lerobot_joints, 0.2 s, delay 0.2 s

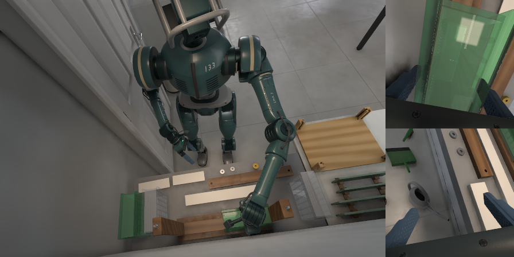R joints -27 18 -18 121 -144 50 -91, 292 -73 46, 42 60 -68, 83 5 56, 110. L joints 72 18 -70 48 -111 88 -54, 614 186 172, 0 -2 -100, -99 -17 0, 93. Torso joints 489. Base. Camera 679 111 1076, -47 -16 -87, -5 99 -16
{"right_j1.pos": -27.4, "right_j2.pos": 18.0, "right_j3.pos": -18.1, "right_j4.pos": 120.9, "right_j5.pos": -144.4, "right_j6.pos": 50.0, "right_j7.pos": -90.8, "right_grip.pos": 100, "left_j1.pos": 71.6, "left_j2.pos": 18.3, "left_j3.pos": -69.7, "left_j4.pos": 47.6, "left_j5.pos": -111.2, "left_j6.pos": 87.7, "left_j7.pos": -53.9, "left_grip.pos": 84, "t1.pos": 488.8, "forward.pos": 0.0, "left.pos": 0.0, "turn_left.pos": 0.0}

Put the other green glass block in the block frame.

{"right_j1.pos": -27.5, "right_j2.pos": 18.0, "right_j3.pos": -18.1, "right_j4.pos": 121.0, "right_j5.pos": -144.5, "right_j6.pos": 50.0, "right_j7.pos": -90.8, "right_grip.pos": 100, "left_j1.pos": 73.8, "left_j2.pos": 19.4, "left_j3.pos": -69.2, "left_j4.pos": 50.3, "left_j5.pos": -110.2, "left_j6.pos": 90.7, "left_j7.pos": -52.6, "left_grip.pos": 84, "t1.pos": 488.8, "forward.pos": -0.1, "left.pos": -0.1, "turn_left.pos": 0.0}
